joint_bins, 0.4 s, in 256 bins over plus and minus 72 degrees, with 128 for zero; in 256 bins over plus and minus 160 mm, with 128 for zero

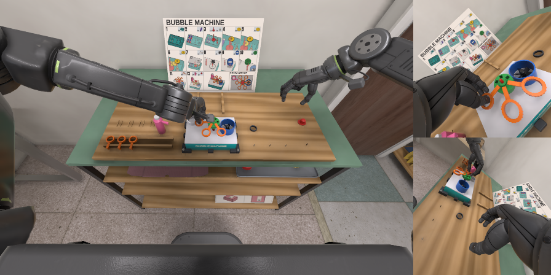R joints 99 63 -100 87 123 -63 -52, 538 -288 161, 0 1 -100, 37 93 1, 46, tips 13 10 104, 20 69 105, 5 69 106, -8 34 56, -18 34 49. L joints 112 27 -123 120 47 -55 103, 496 21 112, 7 -10 -99, -97 21 -9, 6, tips 12 -30 105, 20 -48 105, 6 -49 106, -8 -35 49, -18 -35 44. Torso joints 683. Base. Head 0 54. Camera 127 -1 523, 58 0 -82, 0 -100 0

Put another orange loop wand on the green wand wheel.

128 128 128 128 128 128 128 146 128 128 128 128 128 128 128 128 128 128 128 128 128 128 128 138 131 128 130 142 130 109 40 128 129 128 128 127 128 128 127 128 128 130 132 129 130 131 128 128 128 128 128 128
